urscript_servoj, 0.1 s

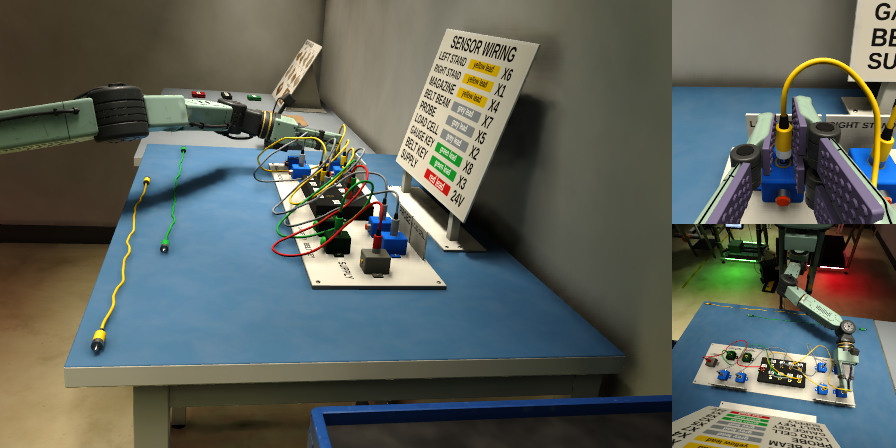R joints 12 105 -103 76 -155 60 93, 1023 250 80, 98 -1 -19, 0 -100 1, 12. Torso joints 519. Base. Camera 715 -1257 397, 21 92 -32, 98 -19 9
servoj([0.2178, 1.8287, -1.8021, 1.3212, -2.6972, 1.0385, 1.6273])
rq_move(230)
set_torso([0.519])
set_base([0.000, 0.000, 0.0000])

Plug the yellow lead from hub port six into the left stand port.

servoj([0.2158, 1.8147, -1.8085, 1.3205, -2.7143, 1.0385, 1.6391])
rq_move(254)
set_base([0.000, 0.000, -0.0002])
